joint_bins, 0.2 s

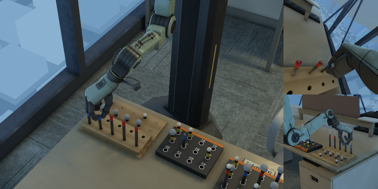R joints -26 4 102 -27 -75 41, 582 164 98, 7 -2 -100, 96 -25 7, 1, tips 19 41 148, 21 71 150, 8 53 89, -13 48 80. Torso joints 696. Camera 1146 1079 1204, -47 -56 -68, -76 64 0

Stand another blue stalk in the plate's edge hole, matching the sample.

128 131 142 130 112 120 0 129 133 126 128 123 126 128 127 125 128 128 125 128
